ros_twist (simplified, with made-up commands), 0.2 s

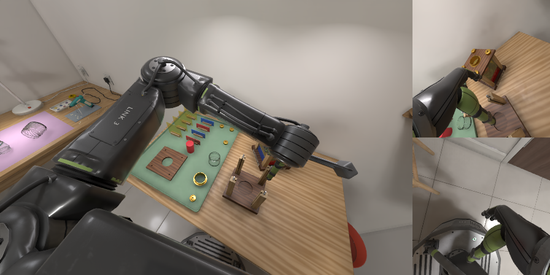R -63 -312 445, 37 52 -77, -37 -67 -64, 96, tips 15 -12 123, 21 106 124, 4 106 125, -13 107 122, -28 104 102. L 400 -111 1027, 1 0 -100, -98 20 -1, 96, tips 15 13 123, 23 -102 126, 6 -104 126, -10 -40 66, -21 -39 60. Base. Head 19 48. Camera 95 24 1423, 63 22 -74, 32 -95 0

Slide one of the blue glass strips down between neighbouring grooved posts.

right_twist: {linear: {x: 0.000, y: 0.000, z: 0.000}, angular: {x: 0.00, y: 0.00, z: 0.00}}
right_gripper: {position: 0.096}
right_thumb: {thumb_x: 0.000, thumb_y: 0.000, thumb_z: 0.000}
right_index: {index_x: 0.000, index_y: 0.000, index_z: 0.000}
right_middle: {middle_x: 0.000, middle_y: 0.000, middle_z: 0.000}
right_ring: {ring_x: 0.000, ring_y: 0.000, ring_z: 0.000}
right_little: {little_x: 0.000, little_y: 0.000, little_z: 0.000}
left_twist: {linear: {x: 0.003, y: 0.001, z: 0.001}, angular: {x: 0.00, y: 0.00, z: 0.00}}
left_gripper: {position: 0.096}
left_thumb: {thumb_x: 0.000, thumb_y: -0.025, thumb_z: 0.005}
left_index: {index_x: 0.003, index_y: 0.014, index_z: 0.001}
left_middle: {middle_x: 0.000, middle_y: 0.014, middle_z: 0.000}
left_ring: {ring_x: 0.000, ring_y: 0.000, ring_z: 0.000}
left_little: {little_x: 0.000, little_y: 0.000, little_z: 0.000}
cmd_vel: {linear: {x: 0.000, y: 0.000}, angular: {z: 0.00}}
head: {pan: 0.00, tilt: 0.00}
